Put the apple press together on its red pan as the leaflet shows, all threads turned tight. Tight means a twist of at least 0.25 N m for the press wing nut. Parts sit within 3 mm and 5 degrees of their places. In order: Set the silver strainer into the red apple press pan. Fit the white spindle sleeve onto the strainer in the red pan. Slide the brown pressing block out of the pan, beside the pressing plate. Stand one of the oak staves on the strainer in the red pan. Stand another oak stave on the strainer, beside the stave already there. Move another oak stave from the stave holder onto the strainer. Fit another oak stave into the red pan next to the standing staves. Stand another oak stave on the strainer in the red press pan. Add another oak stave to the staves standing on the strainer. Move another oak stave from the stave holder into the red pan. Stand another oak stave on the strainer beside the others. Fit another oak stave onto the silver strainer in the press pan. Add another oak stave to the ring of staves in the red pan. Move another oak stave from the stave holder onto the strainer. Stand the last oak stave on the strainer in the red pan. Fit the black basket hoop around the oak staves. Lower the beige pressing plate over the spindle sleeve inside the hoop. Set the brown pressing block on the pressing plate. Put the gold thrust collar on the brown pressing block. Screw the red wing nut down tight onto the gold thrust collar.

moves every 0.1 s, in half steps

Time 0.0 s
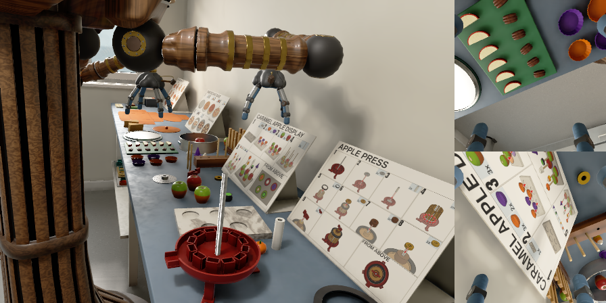C516 R542546565500600500437500577196t500390679i609500679m500609679r391500679e558489463 L413563631500600500563500423195t500610679i610500679m500390679r390500679e318536634

R501498496 L501498496
R501494496 L501492496
R498480498e499484504 L498480498e504482503
R498464498e499468504 L498464498e504466503
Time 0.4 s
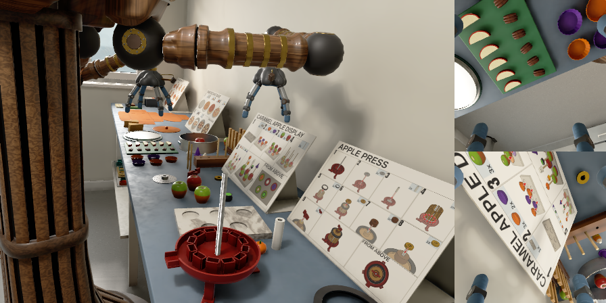C516 R542543565500600500437500577196t500390679i609500679m500609679r391500679e558488463 L413560631500600500563500423195t500610679i610500679m500390679r390500679e318534634

R499452496e499458504 L499452496e505454505
R499452496e499460504 L501450496e507454507
R501456496e499462504 L500454498e505458505
R501462496e499464504 L500460498e504462503
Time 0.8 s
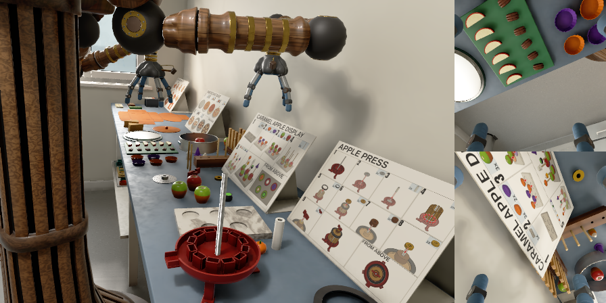C516 R542533565500600500437500577196t500390679i609500679m500609679r391500679e558478463 L413550631500600500563500423195t500610679i610500679m500390679r390500679e318524635

R501462496e499464504 L501462496e504464501
R499464496e500464502 L499466496e504464499
R499476496e500474502 L499476496e503474496
hold
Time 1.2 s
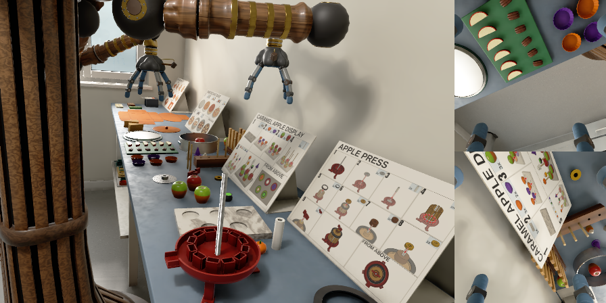C516 R542527565500600500437500577196t500390679i609500679m500609679r391500679e558470463 L413544631500600500563500423195t500610679i610500679m500390679r390500679e318517634

hold
hold
hold
hold
Rt500500499i497500500m500497500
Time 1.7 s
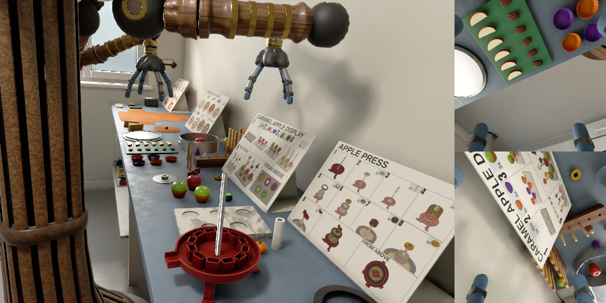C516 R542527565500600500437500577196t500390679i609500679m500609679r391500679e558470463 L413544631500600500563500423195t500610679i610500679m500390679r390500679e318517634

Rt500522507i486500504m500486504
Ri486500504m500486504
Rt500522506i486500504m500486504 L500498498
Rt500524503i486500503m500486503
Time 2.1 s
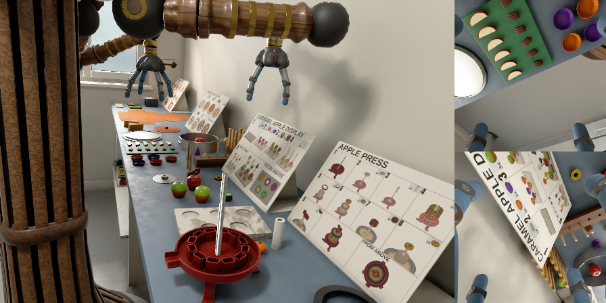C516 R542527565500600500437500577161t500414686i594500683m500594683r391500679e558470463 L413544631500600500563500423195t500610679i610500679m500390679r390500679e318517634

Rt500529500i486500503m500486503
Rt500529499i486500502m500486502
Rt500528496i485500502m500485502
Rt500527493i485500501m500485501
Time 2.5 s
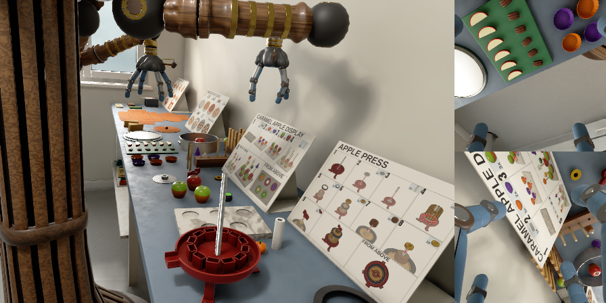C516 R542527565500600500437500577114t500446685i580500686m500580686r391500679e558470463 L413544631500600500563500423195t500610679i610500679m500390679r390500679e318517634

Rt500527491i485500500m500485500
Rt500526489i486500500m500486500
Rt500524488i486500499m500486499
Rt500519490i486500499m500486499
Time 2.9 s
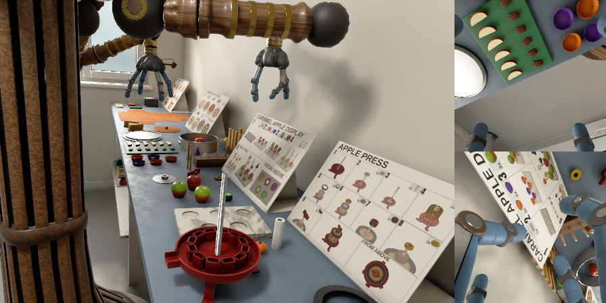C516 R542527565500600500437500577057t500483671i560500686m500560686r391500679e558470463 L413544631500600500563500423195t500610679i610500679m500390679r390500679e318517634

Rt500516492
Rt500514493i492500498m500492498
R499498494t500513493
Rt500513492i496500498m500496498
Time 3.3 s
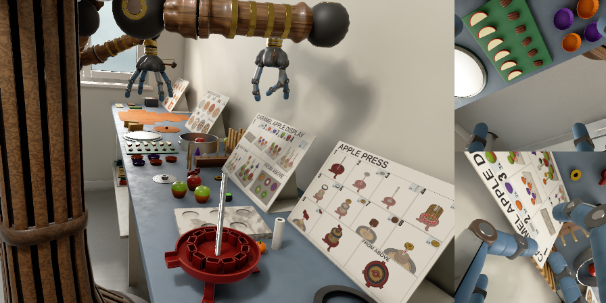C516 R542527565500600500437500577030t500501662i550500684m500550684r391500679e558470463 L413544631500600500563500423195t500610679i610500679m500390679r390500679e318517634

Rt500513492i496500498m500496498
Rt500513491i496500498m500496498
Rt500514483i496500498m500496498
Rt500514484i496500498m500496498 L490498501500496500500
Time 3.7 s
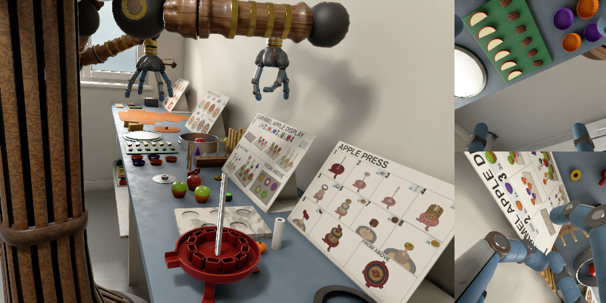C516 R542527565500600500437500577008t500518647i546500681m500546681r391500679e558470462 L413544631500600500564500423195t500610679i610500679m500390679r390500679e318517634

Rt500513484i497500498m500497498 L471498508500490500500
Rt500512483i497500498m500497498 L447498519500484500500
L424498526500476500500e432498454
Rt500505490 L410498526500472500500e421496443
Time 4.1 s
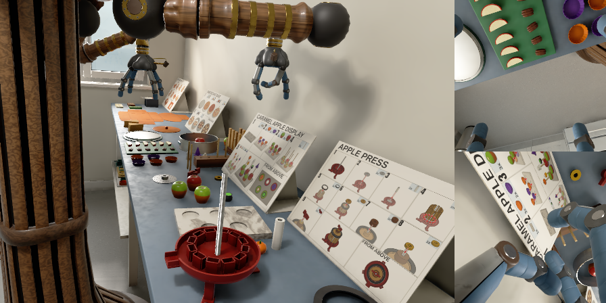C516 R542527565500600500437500577000t500532629i542500679m500542679r391500679e558470462 L403544635501600500572499431195t500610679i610500679m500390679r390500679e307517627

Rt500502493 L404498523502472500500e424498437
Rt500502494 L405498519502472500500e429500432
L405498513500470502500e437496433
Rt500501499 L404498507500470502500e439496427
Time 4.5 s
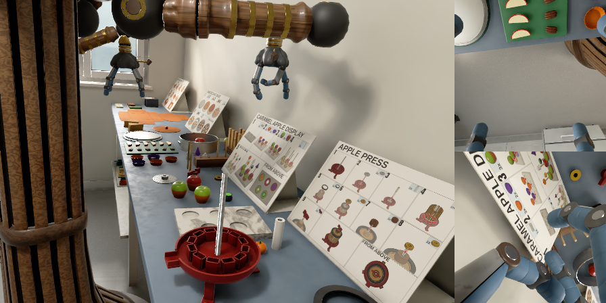C516 R542527565500600500437500577000t500534621i542500679m500542679r391500679e558470462 L379544641501600500587499451195t500610679i610500679m500390679r390500679e290517610

L403498501500472502500e442498423
L402496495502472500500e447498418
L402498491502470500500e451498415
L403498485500470502500e457496415
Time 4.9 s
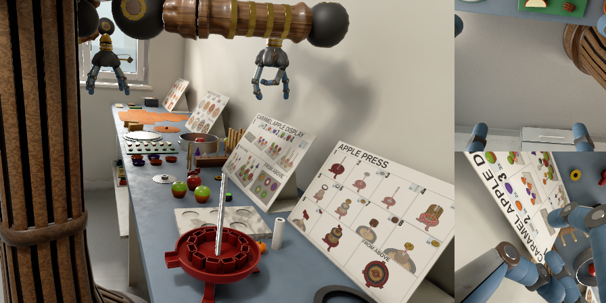C516 R542527565500600500437500577000t500535622i542500679m500542679r391500679e558471462 L357544640501600501596499472195t500610679i610500679m500390679r390500679e278518590

L404498481500472502500e461496414
L416498478500474502500e470496423
L436498481500480502500e480498443
L461498487500488502500e488496466
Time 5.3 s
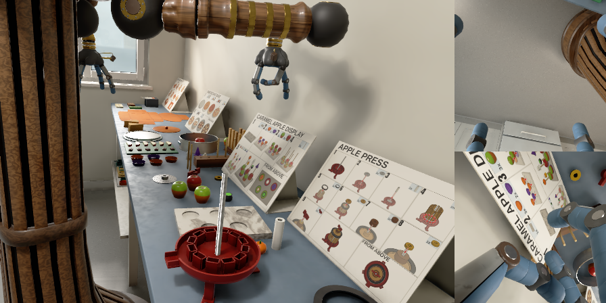C516 R542527564500600500437500577000t500535622i542500679m500542679r391500679e558471463 L340544636501600501599499489195t500610679i610500679m500390679r390500679e271517572

hold
L498498498
hold
L499498496
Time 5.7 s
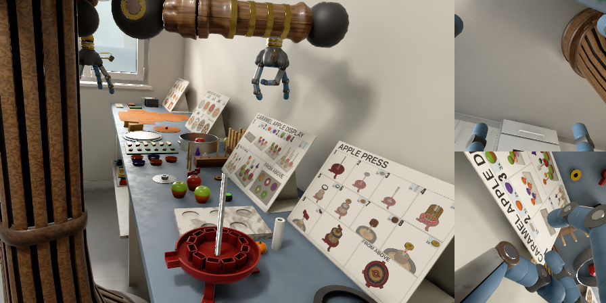C516 R542527565500600500437500577000t500535622i542500679m500542679r391500679e558470463 L340544636500600500600500490195t500610679i610500679m500390679r390500679e270517571

Rr506500501
Rt500500501r514500504
Rr514500504
Rt500500499r514500504
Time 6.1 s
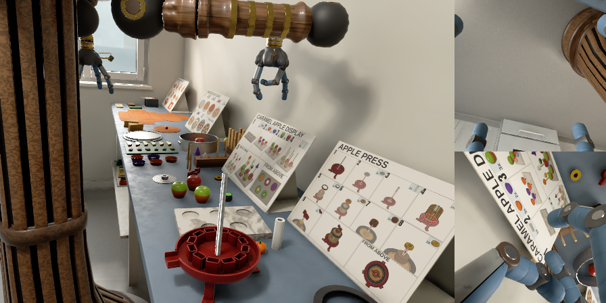C516 R542527565500600500437500577000t500535623i542500679m500542679r403500682e558470463 L339544636500600500600500490195t500610679i610500679m500390679r390500679e270517570

Rt500500499r514500503
Rr514500503
Rr515500502
Rr515500501
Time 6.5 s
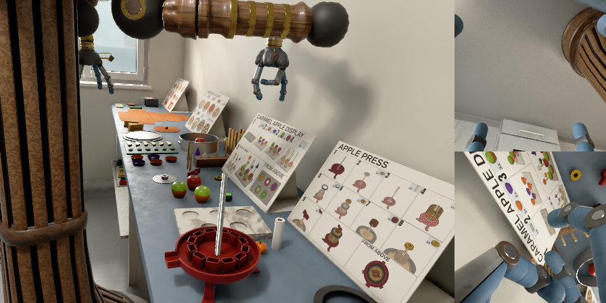C516 R542527565500600500437500577000t500535621i542500679m500542679r420500686e558470463 L340544636500600500600500490195t500610679i610500679m500390679r390500679e270517570

Rt500500502r515500501
Rt500500501r514500500
Rt500499500r514500500
Rt500500499r514500499
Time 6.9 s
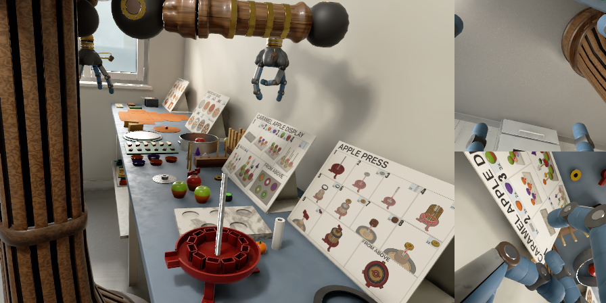C516 R542527565500600500437500577000t500534622i542500679m500542679r437500686e558470463 L340544636500600500600500490195t500610679i610500679m500390679r390500679e270517570

Rr514500499
R481502505r514500498
R451510521r514500498
R427516534t500500501r514500497e493506552
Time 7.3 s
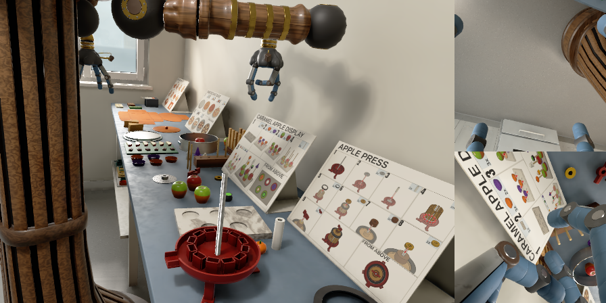C516 R535528568500600500437500577000t500535622i542500679m500542679r453500684e558471466 L340544636500600500600500490195t500610679i610500679m500390679r390500679e270517570

R420518539r514500497e490506559
R440512528t500500499r514500496e492506545
R472504510t500500499r513500496e497504520
Rr513500495 Le502500502
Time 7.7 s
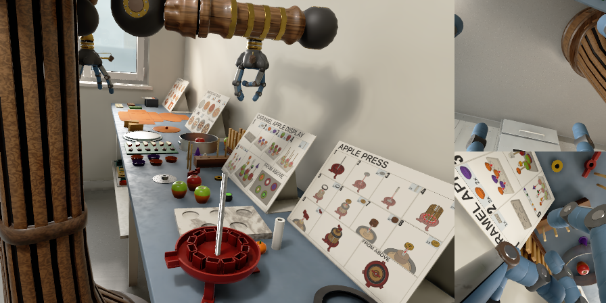C516 R525530574501600499437501577000t500535622i542500679m500542679r468500680e557472475 L339544636500600500600500490195t500610679i610500679m500390679r390500679e270516570

Rr513500495
Rr513500494
Rt500500501r512500494
Rr512500493
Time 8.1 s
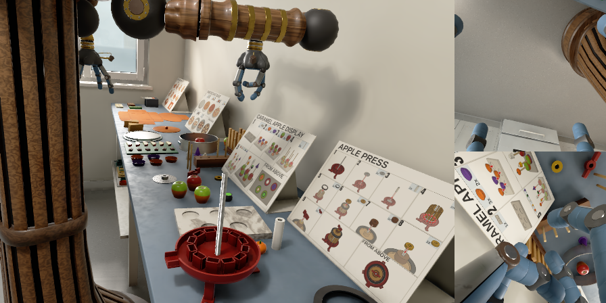C516 R525531573500600500437500577000t500535622i542500679m500542679r484500673e557473475 L340544636500600500599500490195t500610679i610500679m500390679r390500679e270517570

Rt500499500r512500493
R498500498t500500499r511500492e500492500
R498500498r511500492e500496502
Rr511500492e500502502
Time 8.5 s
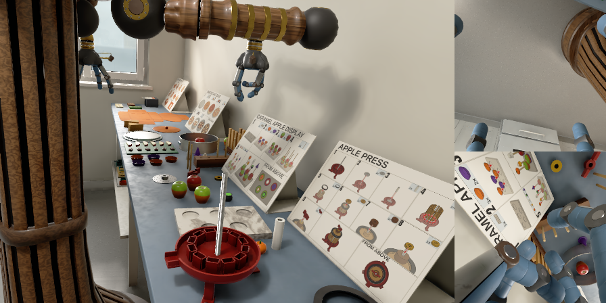C516 R525531574500600500437500577000t500535622i542500679m500542679r498500664e557472475 L339544636500600500600500490195t500610679i610500679m500390679r390500679e270517570

Rr510500492
Rr509500493
Rr508500493
Rt500500499r508500494 B494502496
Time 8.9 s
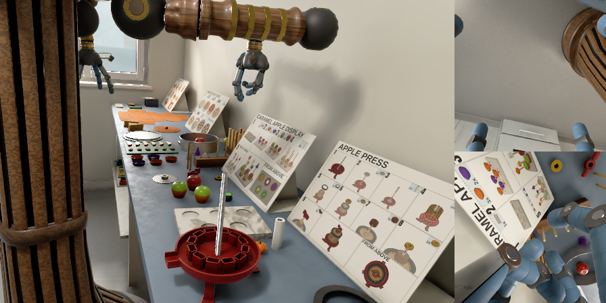C516 R525531574500600500437500577000t500535621i542500679m500542679r508500655e556472475 L340544636500600500599500490195t500610679i610500679m500390679r390500679e270517571

Rr507500494 B484505489
Rt500499500r507500494 B472509482
Rt500500501r507500494 B461512476
Rt500500501r505500496 B452515470
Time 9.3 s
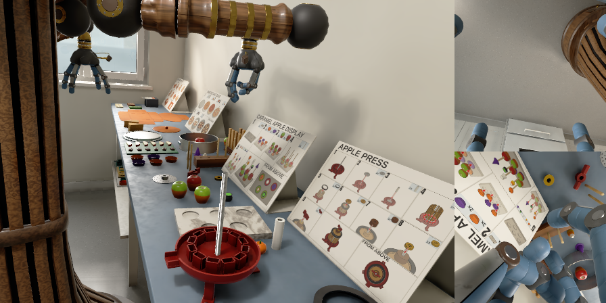C516 R517531560500600500441500581000t500534621i542500679m500542679r517500648e545472462 L336544634500600500599500484195t500610679i610500679m500390679r390500679e263517571

B446518465
B442520462
B440521460
Rt500499500 B440521460
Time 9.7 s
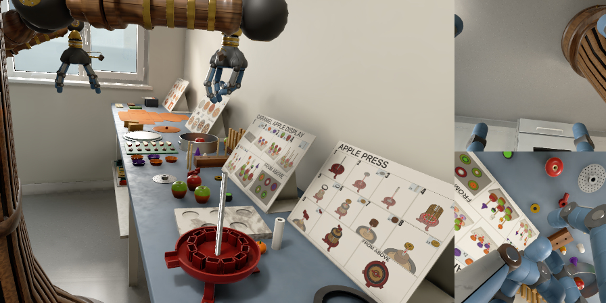C516 R501531539500600500450500587000t500535621i542500679m500542679r518500648e516472437 L328544631500600500597500474195t500610679i610500679m500390679r390500679e249517578

Rt500499499 B442520462
B447518465
Rt500500501 B453515469
B461512474
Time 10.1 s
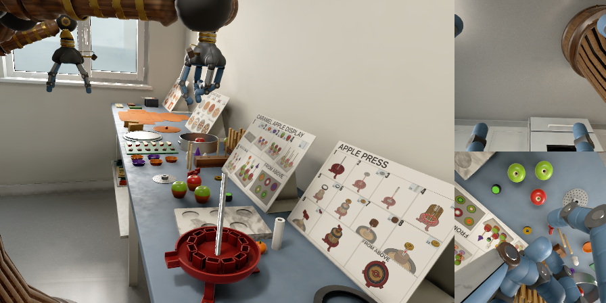C516 R481531517500600500461500592000t500534620i542500679m500542679r518500648e487472415 L320544628501600500593500463195t500610679i610500679m500390679r390500679e237517585

Rt500500502 B471509481
B483505488
hold
hold
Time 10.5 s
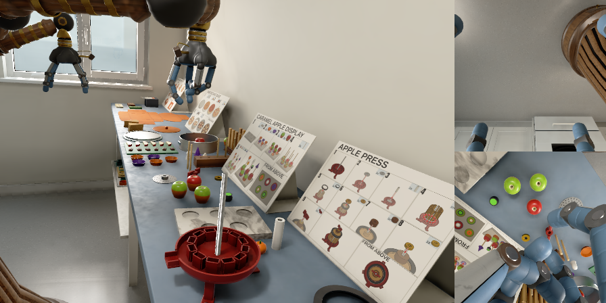C516 R476531512500600500463500593000t500534621i542500679m500542679r518500648e476472408 L318544628501600500592500460195t500610679i610500679m500390679r390500679e233517588

Rt500500499
hold
hold
Rt500500501
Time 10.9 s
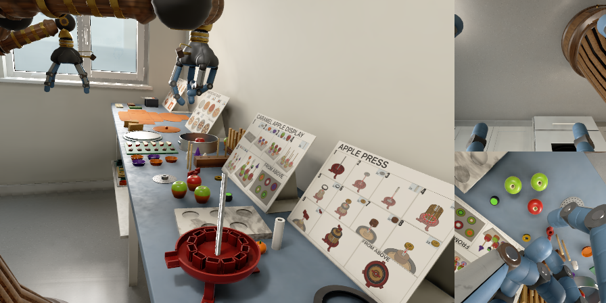C516 R477531512500600500463500593000t500534620i542500679m500542679r518500648e476472408 L319544628500600500592500460195t500610679i610500679m500390679r390500679e233517587

hold
Rt500500502
R502500498
hold
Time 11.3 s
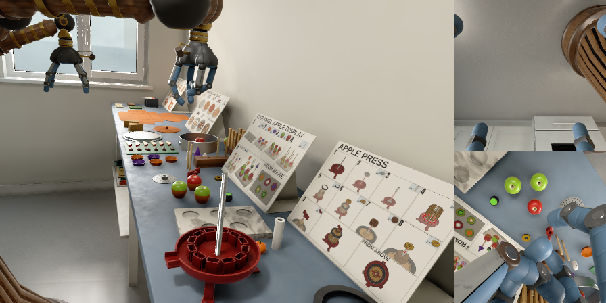C516 R476531512500600500463500593000t500535622i542500679m500542679r518500648e476472408 L319544628500600500592500460195t500610679i610500679m500390679r390500679e233517587

R497500496500502500500
R494506499502508500500t500499500
R489514504504516501500t500499499
R486524511505526503500
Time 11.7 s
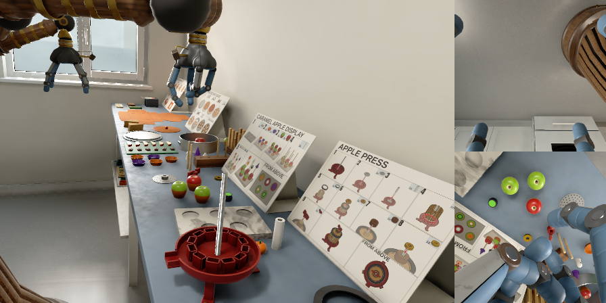C516 R475533513499600501472498596000t500534620i542500679m500542679r518500648e476474408 L319544628500600500592500460195t500610679i610500679m500390679r390500679e233517587

R482530513505532503500
R482532513505534503500t500500501
R482532513507536505500t500500502e499526504
R480532514507536505500e498526502
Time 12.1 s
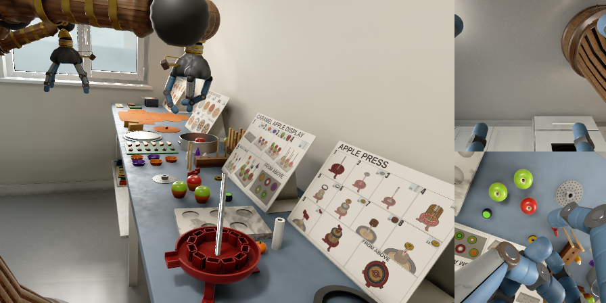C516 R471541517497600506499494600000t500534621i542500679m500542679r518500647e476480409 L319544628500600500592500460195t500610679i610500679m500390679r390500679e233517587

R480532512507534503500e499526504
R480532514507534503500e499528504
R482530513507534503500t500500499
R480532514508536501500
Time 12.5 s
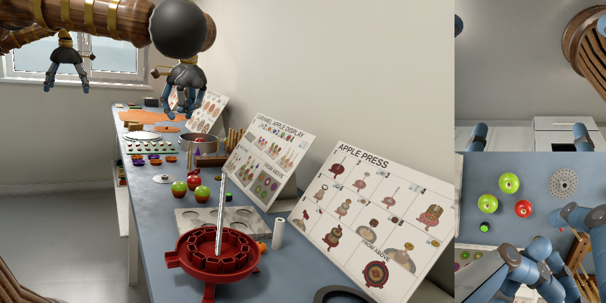C516 R467548521497599511525490596000t500534620i542500679m500542679r518500648e476485409 L319544628500600500592500460195t500610679i610500679m500390679r390500679e233517587

R480534514508536501500
R480532514507534503500t500500501
R480532514507534503500t500500502e496528503
R480530514508534501500
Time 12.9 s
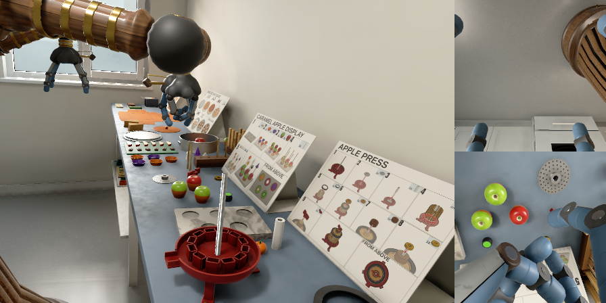C516 R463556525499599516551486585000t500535621i542500679m500542679r518500648e475492410 L319544628500600500592500460195t500610679i610500679m500390679r390500679e233517587

R480532514508534501500
R480532514506534501500
R478532514506534501500
R478532514508536499500t500499500e494530511
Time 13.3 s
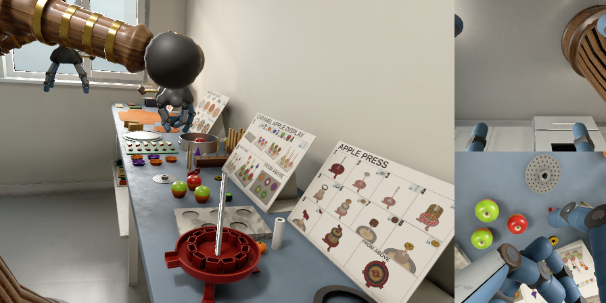C516 R460562528503598520569484571000t500535621i542500679m500542679r518500648e473500411 L319544628500600500592500460195t500610679i610500679m500390679r390500679e233517587

R478532514508536499500t500499499e494530509
R480530514508534499500t500499500
R480532514506534499500
R480534514506534499500
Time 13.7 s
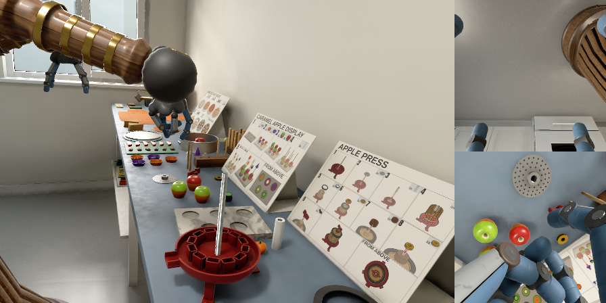C516 R455570533510597523587480545000t500534620i542500679m500542679r518500648e472507414 L319544628500600500592500460195t500610679i610500679m500390679r390500679e233517587

R480532514508534499500t500500502
R478532516508534497500e488536522
R478532516508536497500e487534529
R478532514508536497500e485538529
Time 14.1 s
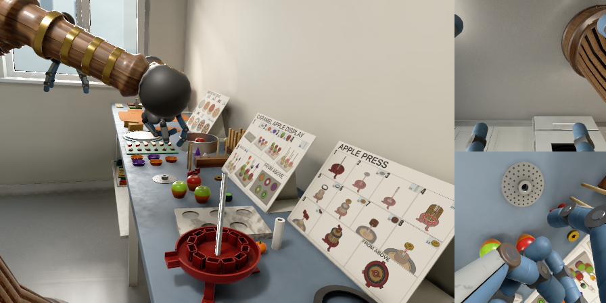C516 R452577536517596524595477523000t500534621i542500679m500542679r518500648e469515419 L319544628500600500592500460195t500610679i610500679m500390679r390500679e233517587

R480532514506534497500t500500499e483540529
R480532514506534497500e481540532
R478532516508534497500e480540534
R478532516508534497500t500500501e478540536
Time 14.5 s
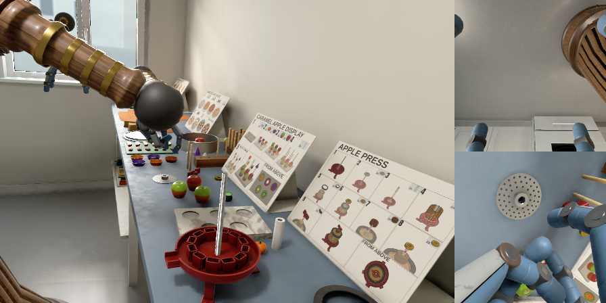C516 R447585540526594522597475492000t500534620i542500679m500542679r518500648e465524426 L319544628500600500592500460195t500610679i610500679m500390679r390500679e233517587

R480530514506534497500e476538537
R484524511503528495500t500500502
R487516508503518495500
R494508501
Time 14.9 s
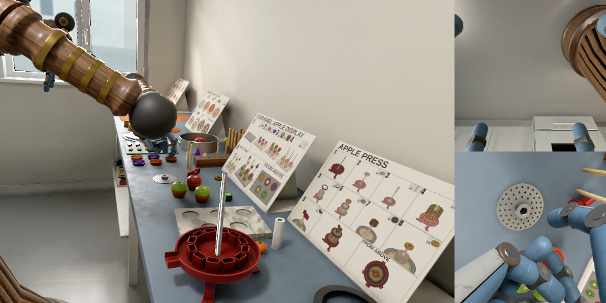C516 R444590543532593519593473474000t500535622i542500679m500542679r518500648e460531432 L319544628500600500592500460195t500610679i610500679m500390679r390500679e233517587

R498502498502502500500
R499498496t500499499
hold
hold
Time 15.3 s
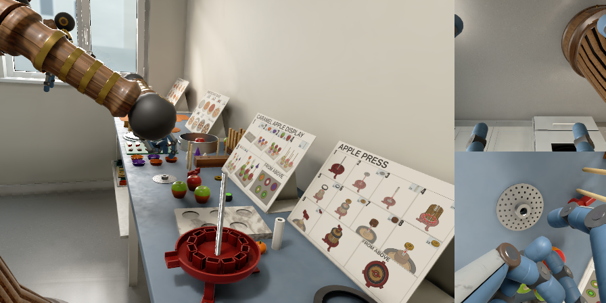C516 R445590543532593520593474474000t500534620i542500679m500542679r518500648e460532432 L319544628500600500592500460195t500610679i610500679m500390679r390500679e233517587

R498502498
R498522500t500500501
R498544502t500500502e491514504
R496566503e486520502
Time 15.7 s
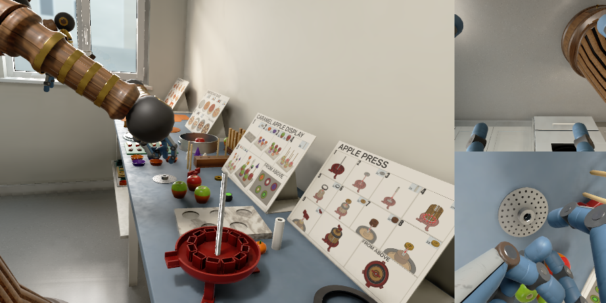C516 R444597544532593520593473474000t500534621i542500679m500542679r518500648e459534432 L319544628500600500592500460195t500610679i610500679m500390679r390500679e233517587

R496576503t500500501e482526503
R498568500
R498548498t500500499
R500530498
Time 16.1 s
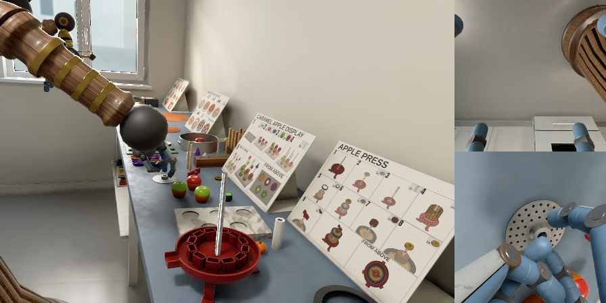C516 R444611545532593519593473474000t500534620i542500679m500542679r518500648e455539432 L319544628500600500592500460195t500610679i610500679m500390679r390500679e233517587

R497518496
R498508498t500500501
R500502498
Rt500500502
hold
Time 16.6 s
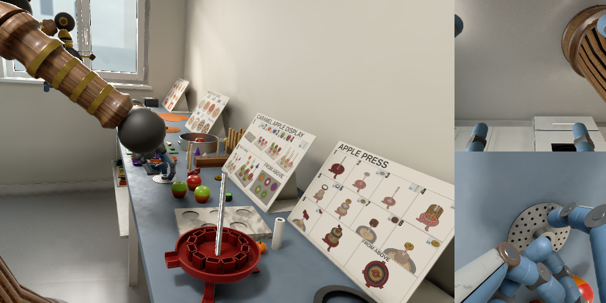C516 R444613545532593520593474474000t500535621i542500679m500542679r518500647e454540432 L319544628500600500592500460195t500610679i610500679m500390679r390500679e233517587

hold
hold
R499498496t500499500
Rt500499499
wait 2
Rt500500501
Rt500500502
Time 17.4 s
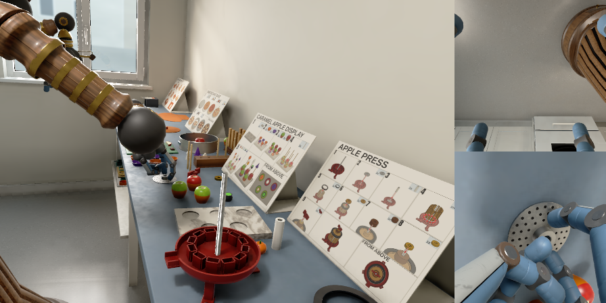C516 R444613544532593520593474474000t500534620i542500679m500542679r518500648e454540431 L319544628500600500592500460195t500610679i610500679m500390679r390500679e233517587

Ri494500501m500494501
hold
Ri494500501m500494501
Rt500500499i494500501m500494501
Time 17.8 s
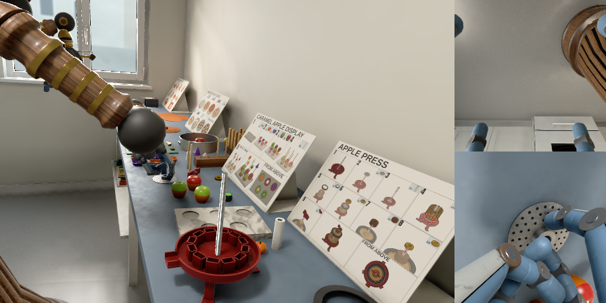C516 R444613544532593520593474474000t500534621i537500680m500537680r518500648e454540431 L319544628500600500592500460195t500610679i610500679m500390679r390500679e233517587

Ri494500500m500494500
Ri493500500m500493500
R500498498t500500501i493500499m500493500
Rt500500502i493500499m500493500
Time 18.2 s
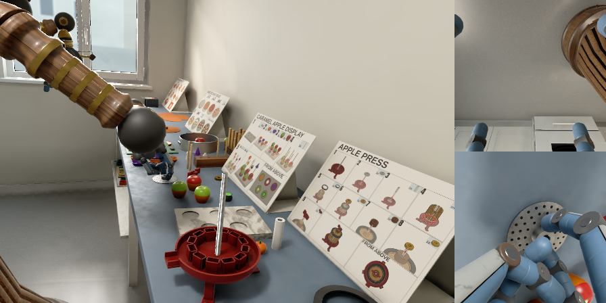C516 R444612544532593520593473474000t500534620i532500681m500531681r518500648e454540431 L319544628500600500592500460195t500610679i610500679m500390679r390500679e233517587

Ri491500498m500492498
Ri490500497m500489496
R497502496i488502495m501487494
Ri487503494m502487494
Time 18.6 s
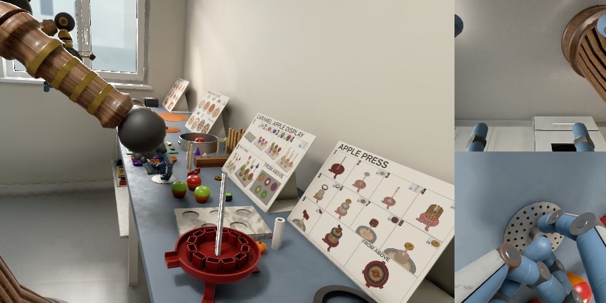C516 R444612544532592520593473474000t500535621i528498680m498527680r518500648e454540431 L319544628500600500592500460195t500610679i610500679m500390679r390500679e233517587

hold
R497498496
R497492496e505492507
R500474498e509484506
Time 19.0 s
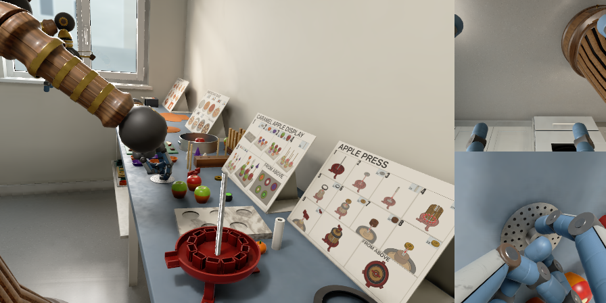C516 R444611544532593520593473474000t500535621i525496679m496525679r518500648e455540432 L319544628500600500592500460195t500610679i610500679m500390679r390500679e233517587

R500446498e512480508
R498424498e516474509
R498410498e521468513
R504406487e523464504
